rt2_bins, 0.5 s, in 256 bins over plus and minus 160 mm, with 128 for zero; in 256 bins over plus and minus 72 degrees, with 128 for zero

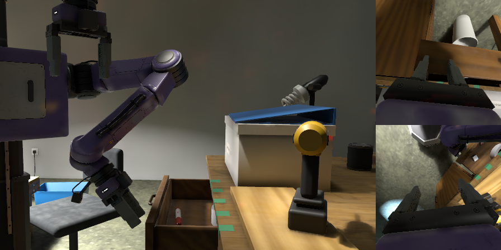R 418 66 1147, 0 0 -100, 0 100 0, 94. L 377 229 787, 41 44 -80, -69 72 3, 46. Camera 1048 -234 1100, -72 69 -9, 69 72 1

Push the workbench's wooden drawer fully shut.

0 128 128 128 128 128 128 0 145 146 113 130 124 128 130
